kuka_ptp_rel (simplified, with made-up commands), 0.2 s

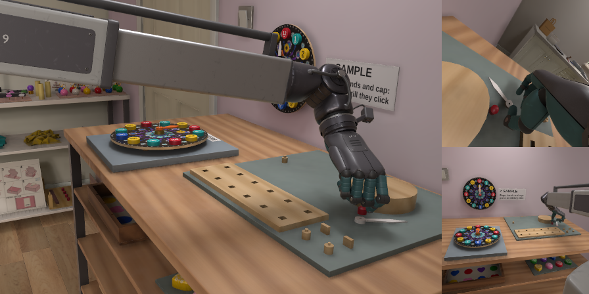R joints 13 80 271 -39 -84 98, 754 -280 32, -2 -3 -100, -26 -96 4, 11, tips 18 27 104, 18 69 105, 6 36 87, -9 31 78, -18 33 70. Torso joints 705. Base. Camera 137 -738 350, 55 79 -27, 82 -57 2

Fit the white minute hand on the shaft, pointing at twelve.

PTP_REL {A1 -0.09, A2 -0.98, A3 1.0, A4 -0.06, A5 0.71, A6 0.69}
GRIP(11.1)
